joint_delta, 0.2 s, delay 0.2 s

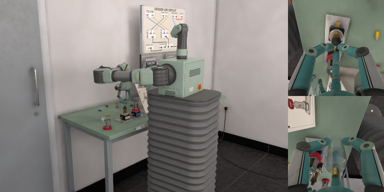R joints 79 43 -85 135 -136 115 84, 349 -166 105, 0 0 -100, -87 50 0, 32, tips 0 -24 146, 21 12 146, -21 12 146. L joints 87 19 -88 105 -130 113 79, 449 31 136, 0 1 -100, 86 50 0, 11, tips 0 14 146, 12 -7 146, -11 -7 147. Torso joints 379. Base. Camera -776 1481 632, 57 -79 -23, -81 -59 0

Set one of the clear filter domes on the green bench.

R408500444461405432506485t500512495i487491493m514492494 L496501499502497496503501t500500500i500500500m500500500 B500500500
